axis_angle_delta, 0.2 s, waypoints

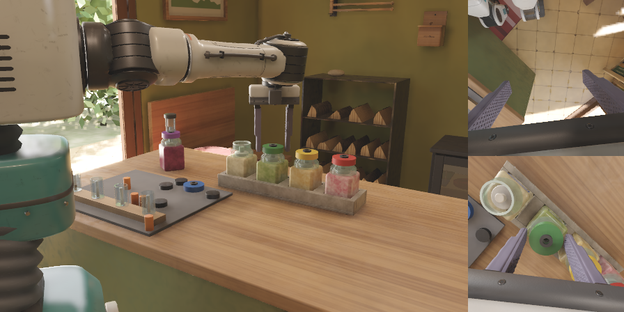R 397 -655 131, 0 0 -100, -34 -94 0, 67. L 316 197 289, 0 0 -100, 0 100 0, 128. Base. Camera -701 -144 439, 91 -33 -27, -34 -94 0

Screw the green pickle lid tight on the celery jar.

right position: 0.0 0.0 0.1; rotation: 0.00 0.00 1.00 27.0
left position: 0.0 0.0 0.0
base: 0.0 0.0 0.0
